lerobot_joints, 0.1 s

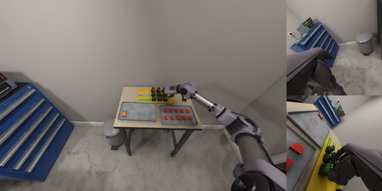R joints 6 65 92 77 -49 -44, 536 -586 64, 32 -22 -92, 80 59 13, 17, tips 14 25 124, 22 69 126, 5 45 63, -12 43 56, -28 40 51. L joints -5 11 132 8 -90 8, 414 301 -8, 0 0 -100, -100 0 0, 96, tips 15 12 123, 26 -105 124, 5 -106 125, -16 -106 122, -40 -102 103. Torso joints 388. Base. Head -41 45. Camera 221 -54 655, 53 -47 -70, -66 -75 0
{"right_j1.pos": 6.2, "right_j2.pos": 65.5, "right_j3.pos": 91.9, "right_j4.pos": 77.4, "right_j5.pos": -49.1, "right_j6.pos": -44.4, "right_grip.pos": 18, "right_thumb_x.pos": 13.7, "right_thumb_y.pos": 24.6, "right_thumb_z.pos": 123.7, "right_index_x.pos": 22.4, "right_index_y.pos": 68.9, "right_index_z.pos": 125.5, "right_middle_x.pos": 5.0, "right_middle_y.pos": 45.2, "right_middle_z.pos": 63.0, "right_ring_x.pos": -11.8, "right_ring_y.pos": 43.2, "right_ring_z.pos": 55.5, "right_little_x.pos": -27.8, "right_little_y.pos": 40.4, "right_little_z.pos": 50.9, "left_j1.pos": -5.2, "left_j2.pos": 11.5, "left_j3.pos": 132.5, "left_j4.pos": 8.5, "left_j5.pos": -89.7, "left_j6.pos": 7.7, "left_grip.pos": 100, "left_thumb_x.pos": 15.0, "left_thumb_y.pos": 12.0, "left_thumb_z.pos": 123.1, "left_index_x.pos": 25.9, "left_index_y.pos": -105.4, "left_index_z.pos": 124.4, "left_middle_x.pos": 5.0, "left_middle_y.pos": -106.2, "left_middle_z.pos": 125.3, "left_ring_x.pos": -16.1, "left_ring_y.pos": -106.3, "left_ring_z.pos": 121.7, "left_little_x.pos": -39.7, "left_little_y.pos": -102.0, "left_little_z.pos": 103.2, "t1.pos": 388.4, "forward.pos": 0.0, "left.pos": 0.0, "turn_left.pos": 0.0, "pan.pos": -41.4, "tilt.pos": 44.8}

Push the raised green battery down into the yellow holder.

{"right_j1.pos": 6.2, "right_j2.pos": 65.6, "right_j3.pos": 92.0, "right_j4.pos": 77.5, "right_j5.pos": -49.0, "right_j6.pos": -44.3, "right_grip.pos": 20, "right_thumb_x.pos": 14.7, "right_thumb_y.pos": 22.6, "right_thumb_z.pos": 123.7, "right_index_x.pos": 22.2, "right_index_y.pos": 70.3, "right_index_z.pos": 125.5, "right_middle_x.pos": 5.0, "right_middle_y.pos": 44.7, "right_middle_z.pos": 67.5, "right_ring_x.pos": -11.8, "right_ring_y.pos": 41.2, "right_ring_z.pos": 60.0, "right_little_x.pos": -27.3, "right_little_y.pos": 38.9, "right_little_z.pos": 54.4, "left_j1.pos": -5.2, "left_j2.pos": 11.5, "left_j3.pos": 132.5, "left_j4.pos": 8.5, "left_j5.pos": -89.7, "left_j6.pos": 7.7, "left_grip.pos": 100, "left_thumb_x.pos": 15.0, "left_thumb_y.pos": 12.0, "left_thumb_z.pos": 123.1, "left_index_x.pos": 25.9, "left_index_y.pos": -105.4, "left_index_z.pos": 124.4, "left_middle_x.pos": 5.0, "left_middle_y.pos": -106.2, "left_middle_z.pos": 125.3, "left_ring_x.pos": -16.1, "left_ring_y.pos": -106.3, "left_ring_z.pos": 121.7, "left_little_x.pos": -39.7, "left_little_y.pos": -102.0, "left_little_z.pos": 103.2, "t1.pos": 388.5, "forward.pos": 0.0, "left.pos": -0.2, "turn_left.pos": 0.0, "pan.pos": -41.3, "tilt.pos": 44.8}
